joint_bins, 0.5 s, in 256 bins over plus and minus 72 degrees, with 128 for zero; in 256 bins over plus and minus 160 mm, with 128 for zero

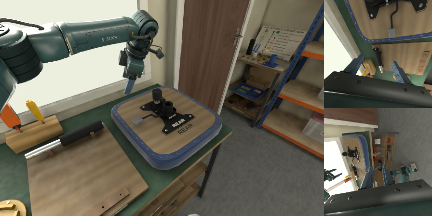R joints 67 97 -58 101 -54 74 30, 404 -419 291, 34 54 -77, -33 -70 -63, 24. L joints 105 25 -101 68 -97 105 -25, 578 237 287, 7 41 -91, -89 -38 -24, 80. Torso joints 416. Base. Head 11 38. Camera 114 16 557, 77 15 -61, 19 -98 0

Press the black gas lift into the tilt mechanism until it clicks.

128 128 128 128 128 128 128 55 128 128 128 129 128 128 128 185 128 171 97 157 128 128
